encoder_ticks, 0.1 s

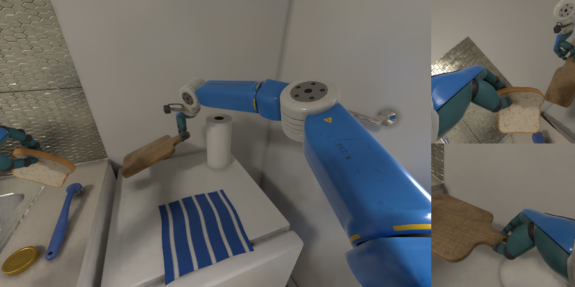R joints 103 45 -98 61 97 -51 42, 771 -124 185, -1 11 -99, 100 1 -1, 11, tips 16 29 123, 15 66 125, 7 45 63. L joints 29 77 -7 130 41 -49 51, 586 234 296, 68 -19 -71, -69 19 -70, 7, tips 15 -35 124, 21 -56 125, 4 -58 125. Torso joints 546. Base. Camera 140 -30 512, 81 -31 -50, -35 -94 0
3223,2557,933,2744,3153,1464,2521,11,16,29,123,15,66,125,7,45,63,2380,2927,1974,3531,2518,1492,2623,7,15,-35,124,21,-56,125,4,-58,125,546,0,0,2048

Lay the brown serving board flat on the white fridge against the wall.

3184,2538,929,2729,3137,1509,2531,0,24,72,100,25,22,101,7,45,63,2377,2927,1976,3533,2518,1493,2624,6,15,-36,124,21,-56,125,4,-58,125,547,0,0,2048
